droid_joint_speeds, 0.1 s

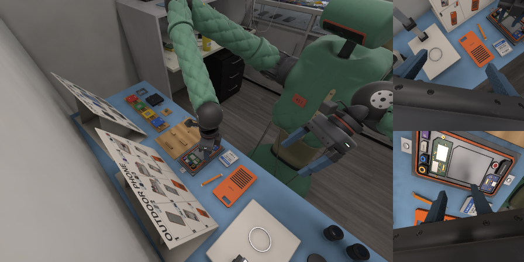R joints -48 142 50 122 113 -65 124, 633 -140 882, 0 0 -100, -84 -55 0, 45. L joints 103 53 -69 142 -100 85 -139, 553 115 1066, 62 -27 -73, -65 -70 -29, 110. Torso joints 460. Base. Camera 914 156 1483, -40 -52 -75, -77 64 -4

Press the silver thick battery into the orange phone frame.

[-0.02, 0.00, 0.11, 0.13, -0.02, 0.01, -0.52, 0.50, 0.00, 0.00, 0.00, 0.00, 0.00, 0.00, 0.00, 0.00, 0.000, 0.000, 0.000, 0.00]
